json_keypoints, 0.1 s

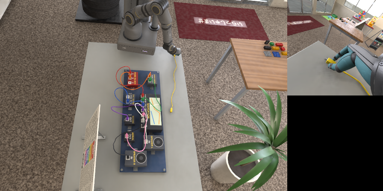R 84 363 23, -33 -7 -94, -21 98 0, 4, tips 14 27 104, 13 48 106, 6 38 53. Base. Camera 1234 108 1184, -52 3 -85, -11 99 11
{"arm": {"points": [123.7, 371.5, 135.9, 86.3, 351.6, 23.1, 81.3, 374.6, 23.1], "thumb": [14.0, 26.8, 104.3], "index": [13.4, 47.6, 105.6], "middle": [5.7, 38.2, 52.6]}, "base": [0.0, 0.0, 0.000]}

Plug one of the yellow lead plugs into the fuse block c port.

{"arm": {"points": [108.4, 368.7, 125.2, 70.6, 350.6, 12.3, 66.4, 370.1, 12.3], "thumb": [14.9, 39.5, 100.4], "index": [15.3, 35.5, 100.5], "middle": [5.7, 38.3, 52.5]}}
